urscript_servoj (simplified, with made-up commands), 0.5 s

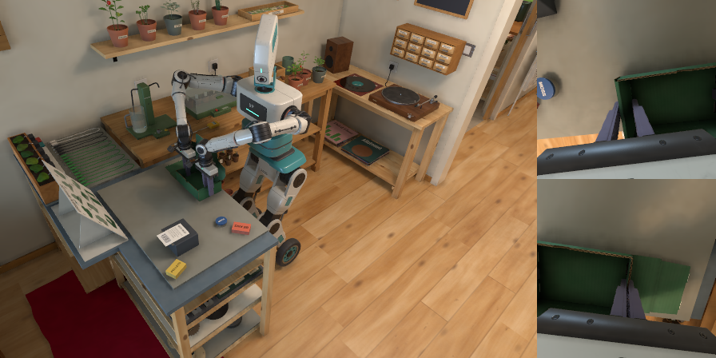R joints 107 26 -126 96 -76 60 63, 473 -139 30, 1 1 -100, -2 -100 -1, 2. L joints 107 11 -126 86 -69 64 63, 480 67 45, 0 6 -100, -2 -100 -6, 26. Torso joints 338. Base. Camera 1265 1284 1307, -54 -55 -63, -74 67 5
right: servoj([1.8590, 0.4553, -2.2074, 1.6729, -1.3346, 1.0438, 1.0962])
right: rq_move(250)
left: servoj([1.8755, 0.1840, -2.1919, 1.5004, -1.2123, 1.1163, 1.1078])
left: rq_move(203)
set_torso([0.338])
set_base([0.000, 0.000, 0.0000])

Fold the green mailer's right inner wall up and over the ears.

right: servoj([1.8584, 0.4512, -2.2093, 1.6706, -1.3353, 1.0479, 1.0985])
right: rq_move(255)
left: servoj([1.8437, 0.4826, -2.0847, 1.6372, -1.1592, 0.9504, 0.9340])
